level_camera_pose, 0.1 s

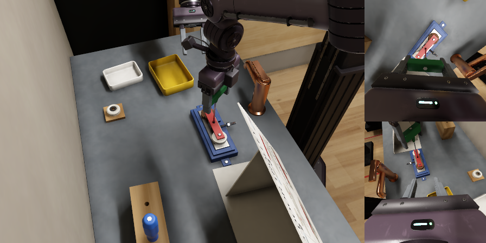R 25 606 757, 6 66 -75, -100 0 -9, 45. L 79 618 572, 0 100 0, 61 1 79, 76. Base. Camera 774, -1 78 63, 100 2 0
R506652439506566425400500491045 L520655393500600500561501579076 B500500500

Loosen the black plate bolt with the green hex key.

L520655393500600500516500599066
